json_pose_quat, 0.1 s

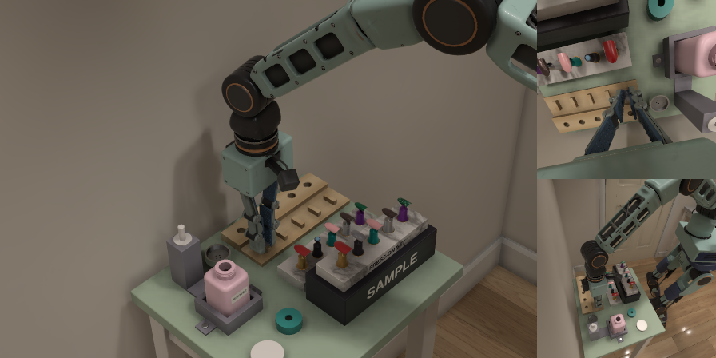R 560 319 34, -1 0 -100, -33 94 0, 13. Base. Camera -366 782 990, 69 -36 -63, -49 -87 -4
{"arm": {"position": [0.560, 0.319, 0.034], "rotation": [0.004, 0.169, -0.986, -0.001], "gripper": 0.013}, "base": [0.000, 0.000, 0.000]}

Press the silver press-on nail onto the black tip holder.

{"arm": {"position": [0.560, 0.318, 0.052], "gripper": 0.011}}
